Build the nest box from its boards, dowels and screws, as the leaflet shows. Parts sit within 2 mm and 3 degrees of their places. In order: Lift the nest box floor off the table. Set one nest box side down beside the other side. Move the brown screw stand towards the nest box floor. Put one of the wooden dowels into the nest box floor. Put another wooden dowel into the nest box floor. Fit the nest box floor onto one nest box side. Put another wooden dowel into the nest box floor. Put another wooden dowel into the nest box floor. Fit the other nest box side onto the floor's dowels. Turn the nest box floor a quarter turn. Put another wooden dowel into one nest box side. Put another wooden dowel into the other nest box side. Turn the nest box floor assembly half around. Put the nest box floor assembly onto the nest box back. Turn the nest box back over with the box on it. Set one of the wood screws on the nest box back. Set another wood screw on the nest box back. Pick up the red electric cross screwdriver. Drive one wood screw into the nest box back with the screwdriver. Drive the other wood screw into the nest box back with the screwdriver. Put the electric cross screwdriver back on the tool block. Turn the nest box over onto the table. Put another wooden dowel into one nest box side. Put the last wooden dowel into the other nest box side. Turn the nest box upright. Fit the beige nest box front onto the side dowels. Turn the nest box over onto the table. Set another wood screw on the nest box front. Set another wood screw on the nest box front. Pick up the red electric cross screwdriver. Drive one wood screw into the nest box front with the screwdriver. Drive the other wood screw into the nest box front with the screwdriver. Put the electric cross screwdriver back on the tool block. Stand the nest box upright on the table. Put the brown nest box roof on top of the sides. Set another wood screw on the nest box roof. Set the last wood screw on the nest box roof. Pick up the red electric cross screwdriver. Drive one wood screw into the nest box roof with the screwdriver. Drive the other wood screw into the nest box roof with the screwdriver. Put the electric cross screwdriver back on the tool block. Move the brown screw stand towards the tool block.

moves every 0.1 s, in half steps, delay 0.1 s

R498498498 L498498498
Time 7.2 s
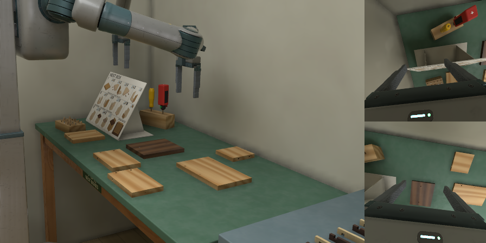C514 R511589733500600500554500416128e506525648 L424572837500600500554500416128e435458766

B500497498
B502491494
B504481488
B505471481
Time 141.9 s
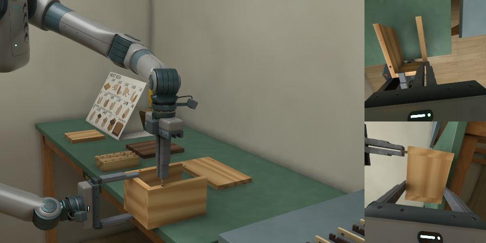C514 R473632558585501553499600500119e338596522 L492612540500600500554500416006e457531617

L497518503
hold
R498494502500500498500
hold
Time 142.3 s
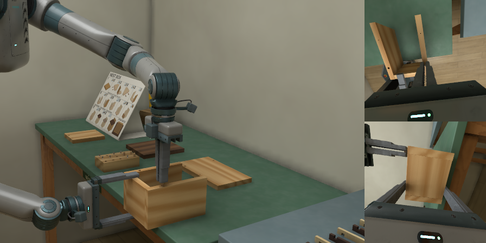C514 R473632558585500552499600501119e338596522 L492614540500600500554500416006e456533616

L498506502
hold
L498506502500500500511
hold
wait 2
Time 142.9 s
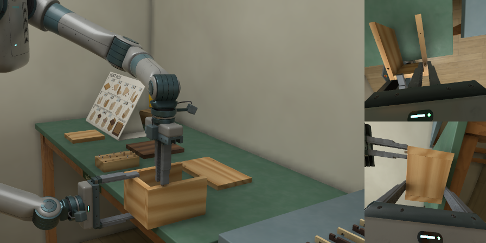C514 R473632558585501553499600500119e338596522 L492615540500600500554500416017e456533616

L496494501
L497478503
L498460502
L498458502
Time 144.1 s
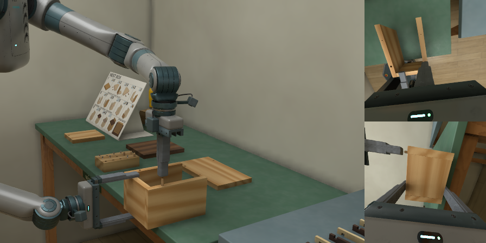C514 R473632558585501553499600500119e338596522 L492610540500600500554500416000e457531617

L497502503
L497512503
L497524503
L498532502e492510492
L498536500
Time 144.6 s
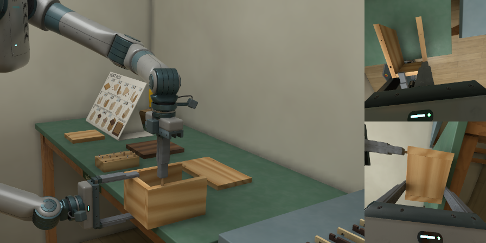C514 R473632558585501553499600500119e338596522 L492612540500600500554500416000e457532617

L498544502
L499546504
L499542504
hold
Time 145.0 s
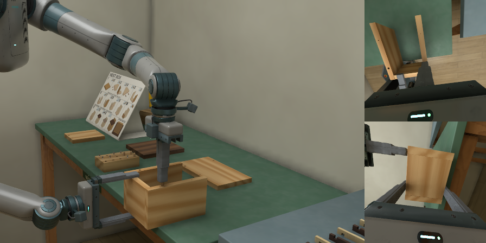C514 R473632558585501552499600501119e338596522 L492614540500600500554500416000e456532615

hold
hold
hold
L499508504
L497484507
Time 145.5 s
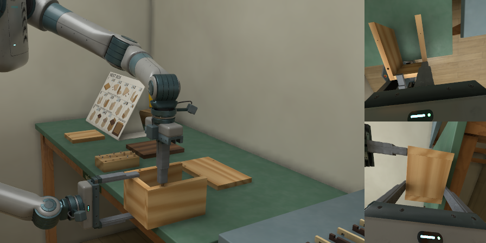C514 R473632558585501552498600501119e338596522 L492615540500600500554500416000e456533615

L494464518
L487446534
L473444565e533482593
L463454600500500498520e534490624
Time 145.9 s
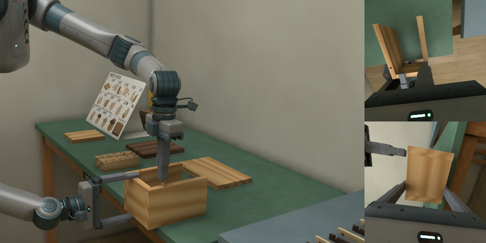C514 R473632557585501553499600500119e338596521 L492611541500600500554500416000e458532619

L455472629500500500500e527500650
L448482647e517508660
L446492655e506510665
L445498658e495510663
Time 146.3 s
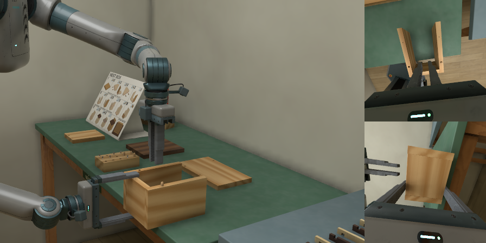C514 R473632558585501553499600500119e338596521 L485606559501600500554499416020e462531641

L443504658e485510661
L443508658e475510657
L443512658e465508655
L443516658e456506653
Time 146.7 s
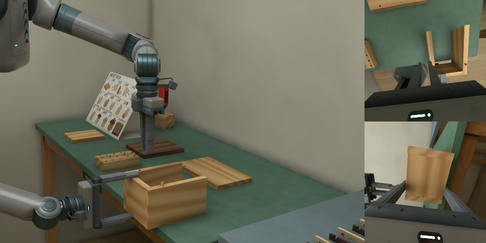C514 R473632558585501553499600500119e338596521 L476606587501600500554499416020e460533674

L445518658e447502651
L444520656e438500647
L444522656e430496645
L444524654e421494641
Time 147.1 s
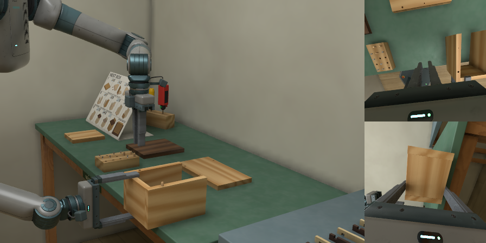C514 R473632558585501553499600500119e338596521 L468609612501600500554499416020e450533698

L444528654e411490636
L445530651e404488630
L447536651e396486623
L447542647e392484614
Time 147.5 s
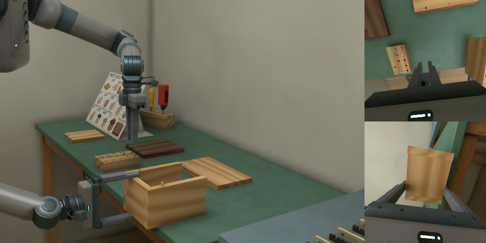C514 R473632558585501553499600500119e338596521 L460613634500600500554499416020e439532715

L449550640e395484599
L454558625
L465566590
L479566554
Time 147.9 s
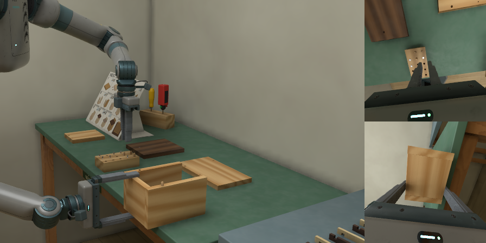C514 R473632558585501553499600500119e338596521 L451622659500600500554500416020e419530735

L489548523
L496526509
hold
hold
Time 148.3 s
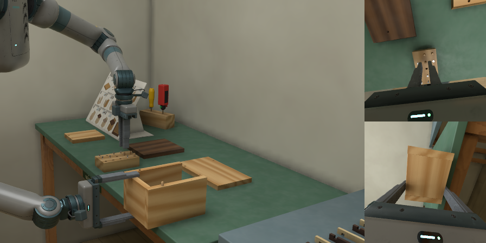C514 R473632558585501553499600500119e338596521 L450630664500600500554500416020e416532736

hold
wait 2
L499498496
L501498494
hold
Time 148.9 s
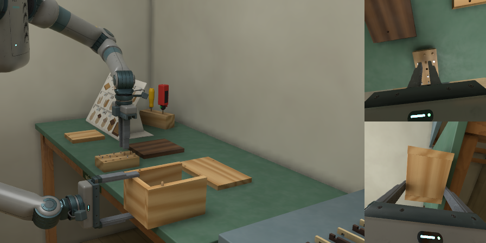C514 R473632558585501553499600500119e338596521 L450630664500600500554500416020e416532736

hold
hold
hold
L496512499
L495524497
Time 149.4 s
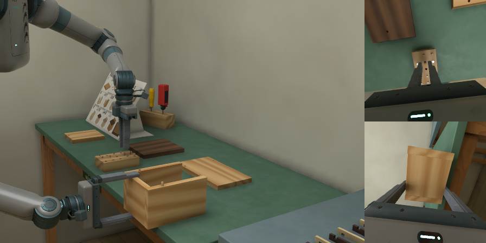C514 R473632558585501553499600500119e338596521 L450630664500600500554500416020e416532735

L495536497
L495534497
L498524498
hold
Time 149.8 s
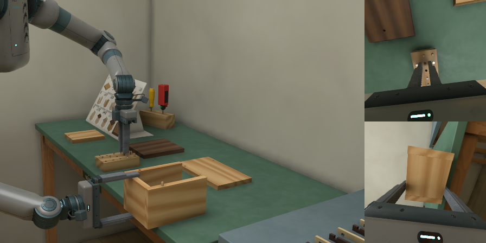C514 R473632558585501553499600500119e338596521 L450636663500600500554500416020e416535734

hold
hold
L498498498500500500480
hold
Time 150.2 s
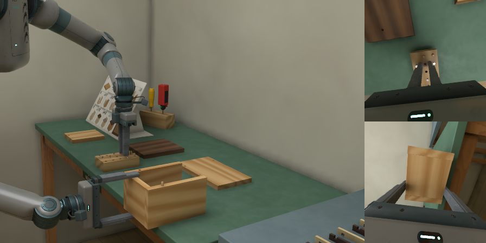C514 R473632558585501553499600500119e338596521 L450637663500600500554500416020e416536734

hold
hold
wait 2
L498472498
L499446496e505472511
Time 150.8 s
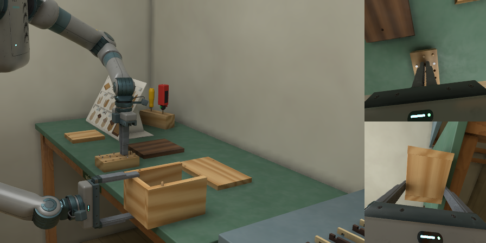C514 R473632558585501553499600500119e338596521 L449637663500600500554500416006e416536734

L502420483e516464507
L506412464e532466495
L517408427
L524410394500500500500
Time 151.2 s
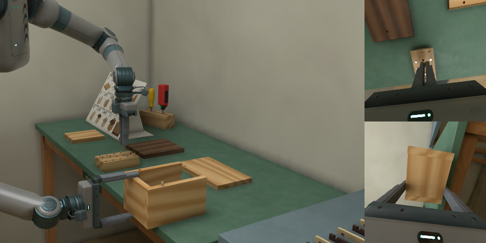C514 R473632558585501553499600500119e338596521 L450625660500600500554500416006e418531735

L530418366
L533426353e612504393
L536434347e614504378
L537440344e610500367
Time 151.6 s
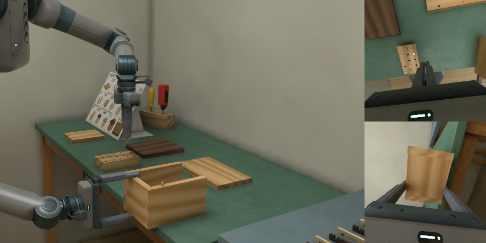C514 R473632558585501553499600500119e338596521 L456611637500600500554500416006e437531718

L537446342e601502357
L536450340e592496353
L536456338
L536460338
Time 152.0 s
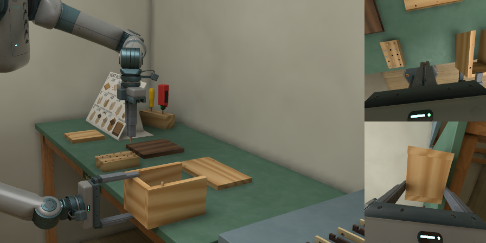C514 R473632558585501553499600500119e338596521 L462604614500600500554500416006e450531701

L536466338
L535472336
L538486340e537494342
L534500349
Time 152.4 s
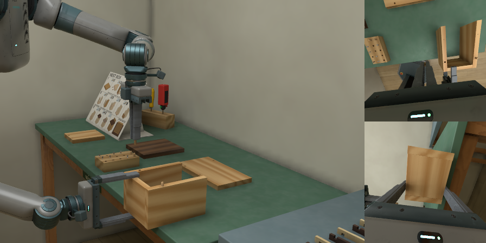C514 R473632558585501553499600500119e338596521 L468599588499600500554501416006e460530676

L526524386
L516542425
L507540466
hold
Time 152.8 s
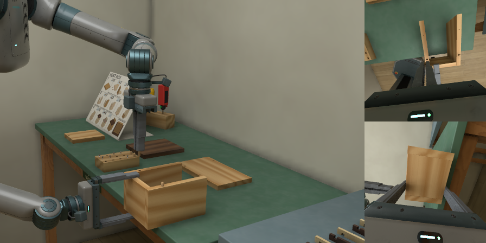C514 R473632558585501553499600500119e338596521 L473603569500600501554501416006e462532653

L500508500
hold
hold
hold
hold
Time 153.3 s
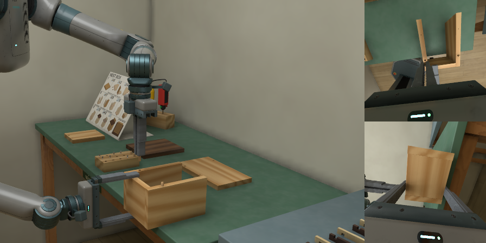C514 R473632558585501553499600500119e338596521 L473605569500600500554500416006e462533653

hold
L497498505
hold
L497498505
hold
L497498503
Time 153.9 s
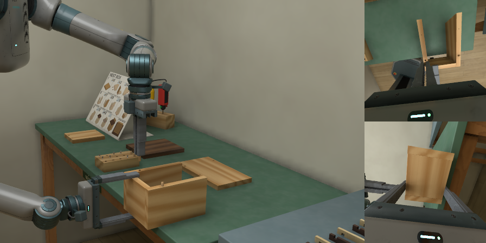C514 R473632558585501553499600500119e338596521 L473605569500600500554500416006e462533653

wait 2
L498512500
L498528498
L498536498
L498536500
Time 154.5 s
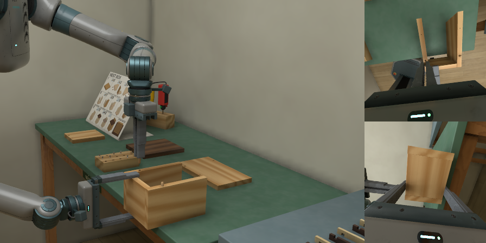C514 R473632558585501553499600500119e338596521 L473608569500600500554500416006e461535653

L498530500
L498526500
L498522500
L498520502
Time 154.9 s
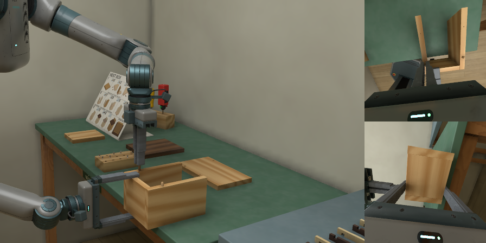C514 R473632558585501553499600500119e338596521 L473613569500600500554500416006e460538652

hold
L498512502
L498508500
hold
